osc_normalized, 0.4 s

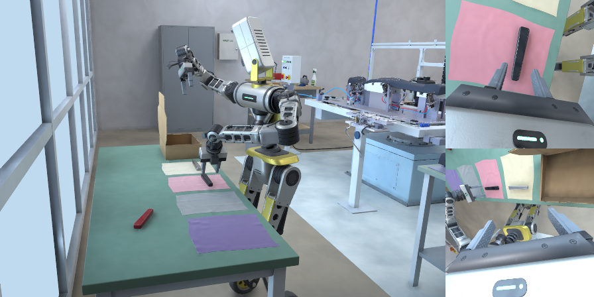R 273 -337 378, 8 43 -90, -12 -89 -44, 110. L 387 117 69, -13 -45 -88, -97 26 0, 50. Base. Camera 1180 1539 580, -50 -83 -25, -86 51 2

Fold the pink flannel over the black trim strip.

[0.128, 0.235, -0.091, 0.150, 0.004, 0.203, -1.00, 0.000, 0.000, 0.000, 0.000, 0.000, 0.000, 0.09, 0.000, 0.000, 0.000]
